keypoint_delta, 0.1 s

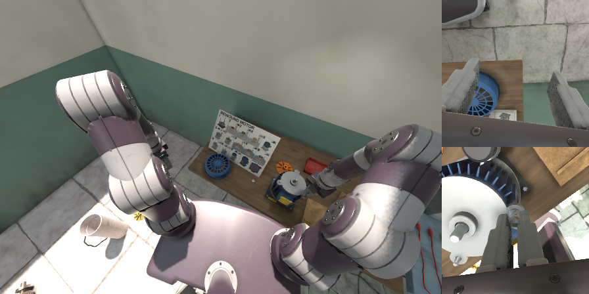R 415 690 223, 1 100 0, 48 0 -88, 12. L -274 616 346, 0 100 1, -72 0 69, 80. Base. Camera 914, 0 82 57, 100 0 0

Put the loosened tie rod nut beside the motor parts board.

R528504504509501491490501508 L500500500 B500500500
